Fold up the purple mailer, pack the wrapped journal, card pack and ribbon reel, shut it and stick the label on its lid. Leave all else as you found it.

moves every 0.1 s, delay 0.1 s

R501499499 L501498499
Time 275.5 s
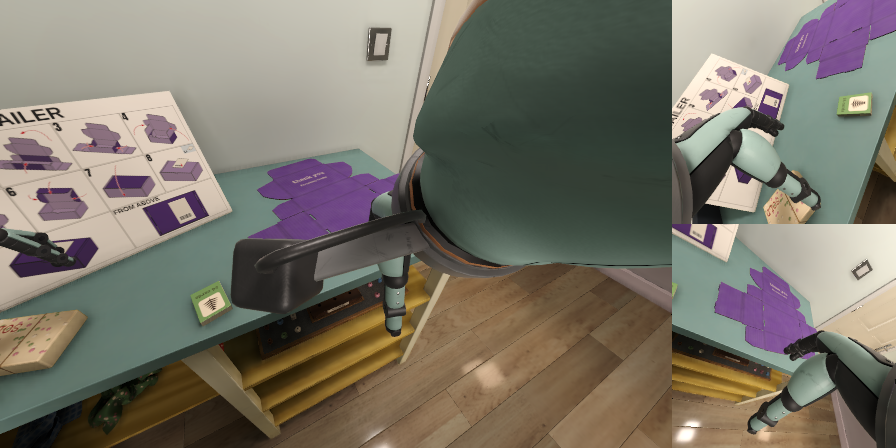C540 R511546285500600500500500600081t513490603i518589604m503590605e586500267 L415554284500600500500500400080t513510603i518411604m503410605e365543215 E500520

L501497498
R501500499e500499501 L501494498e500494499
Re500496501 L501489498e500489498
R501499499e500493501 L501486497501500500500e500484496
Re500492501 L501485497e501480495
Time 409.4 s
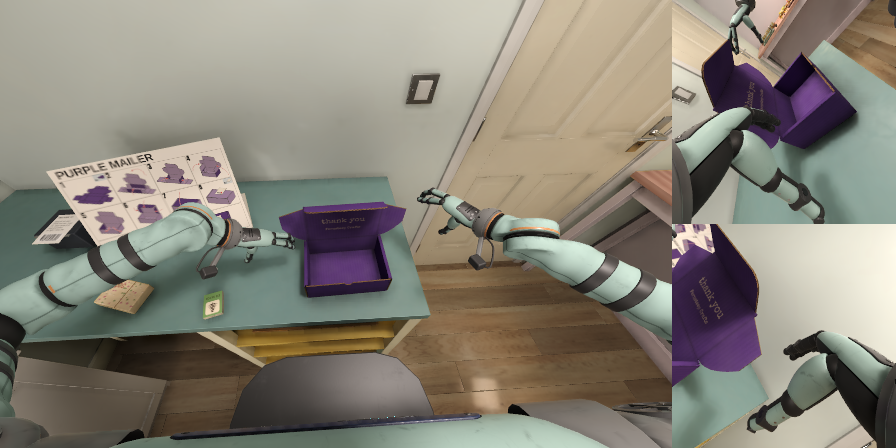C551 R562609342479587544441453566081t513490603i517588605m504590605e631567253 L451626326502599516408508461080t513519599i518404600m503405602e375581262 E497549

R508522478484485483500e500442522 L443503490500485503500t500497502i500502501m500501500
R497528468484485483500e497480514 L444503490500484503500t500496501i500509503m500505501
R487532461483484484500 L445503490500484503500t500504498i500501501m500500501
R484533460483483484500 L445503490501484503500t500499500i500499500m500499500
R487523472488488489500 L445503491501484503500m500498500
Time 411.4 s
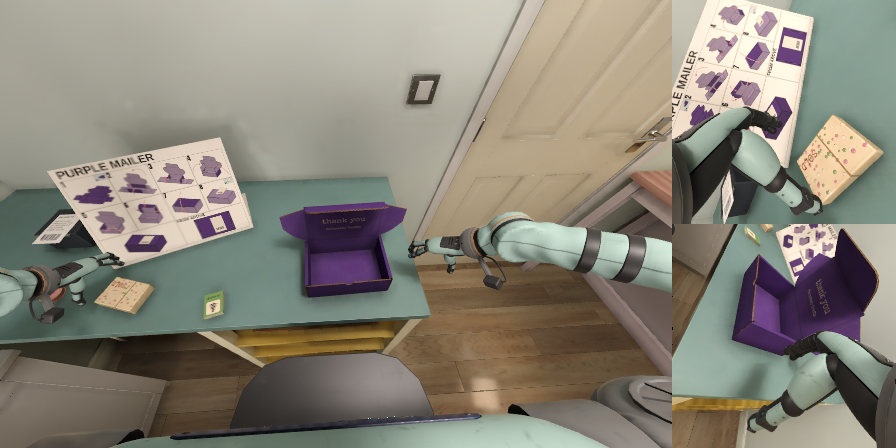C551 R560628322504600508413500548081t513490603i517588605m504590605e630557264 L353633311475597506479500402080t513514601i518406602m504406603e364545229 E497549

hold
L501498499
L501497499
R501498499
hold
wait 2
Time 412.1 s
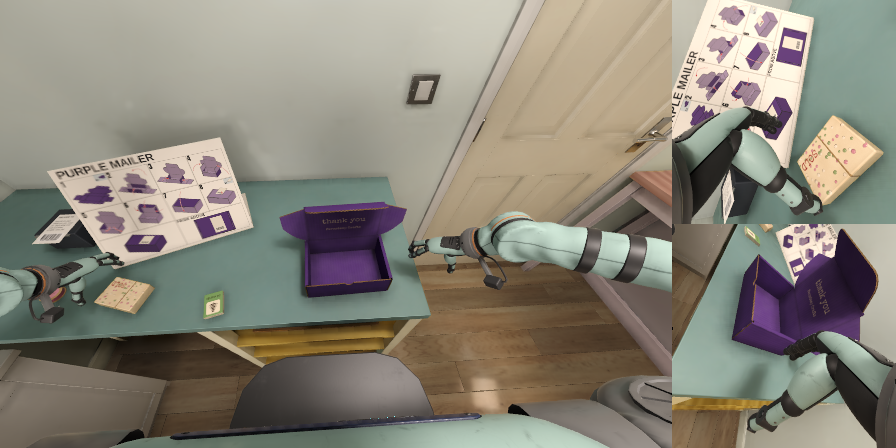C551 R560628322504600508413500548081t513490603i517588605m504590605e630556264 L353633311475597506479500402080t513514601i518406602m504406603e364544229 E497549

Le500504496
L501498499e499514489
Le499525483
L500498499e500534479
Le503542479
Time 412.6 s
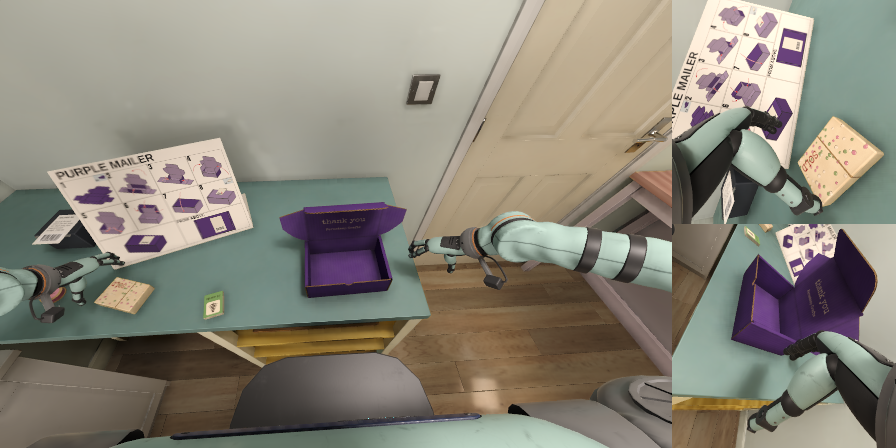C551 R560628322504600508413500548081t513490603i517588605m504590605e630556264 L354633311475597506479500402080t513514601i518406602m504406603e364554223 E497549

L500498499e506545482
Le510547484
Le514550488
Le517550494
Le520549499
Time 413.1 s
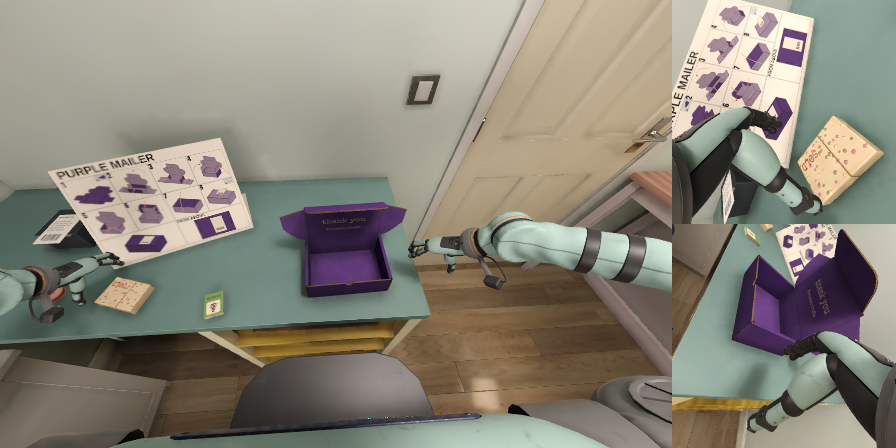C551 R560628322504600508413500548081t513490603i517588605m504590605e630556265 L354633311475597506479500402080t513514601i518406602m504406603e371581215 E497549

Le515533501
hold
hold
hold
L500502499t500501500i500502501m500501501
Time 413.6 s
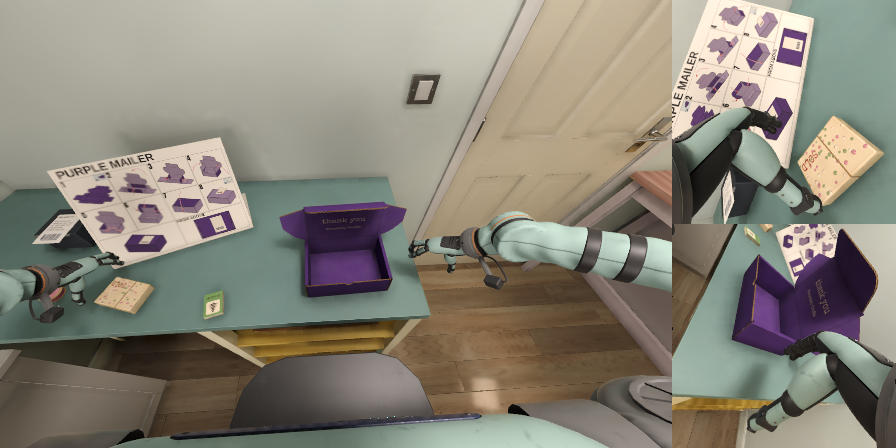C551 R560628322504600508413500548081t513490603i517588605m504590605e630556264 L354633311475597506479500402080t513514601i518406602m504406603e374589215 E497549

L500518498t500496502i500504502m500505502
L500533499t500492503i500507503m500504501
L500535499t500498501i500502501m500503501
L500529499t500495501i500503501m500502500e511517505
L501522499t500485502i500510502m500506501e509514504
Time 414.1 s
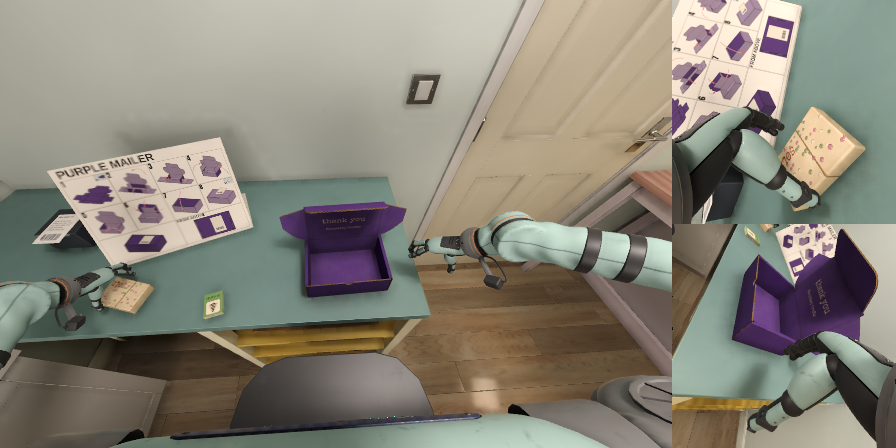C551 R560628322504600508413500548081t513490603i517588605m504590605e630556264 L353648310475597506479500402080t513510603i518411604m504410605e379597217 E497549

L501515499t500499501i500499500m500499500e506509503
L501507499t500504499m500499500
L500501499t500508499
Lt500504499
hold
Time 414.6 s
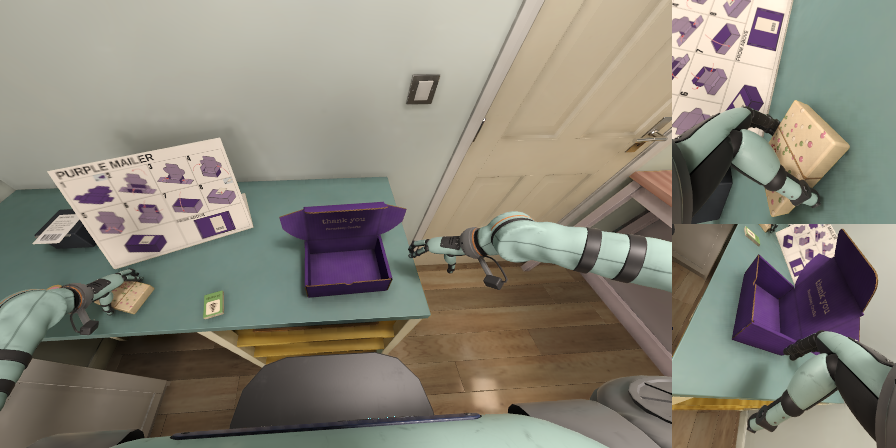C551 R560628322504600508413500548081t513490603i517588605m504590605e630556264 L353653310475597506479500402080t513511603i518410604m504410605e381599218 E497549

Lt500496501i500501500m500502500
Li500505501m500506500
Lt500496501
Lt500493501m500506501
Lt500493501i500506501m500506501
Lt500498500i500505500m500506500
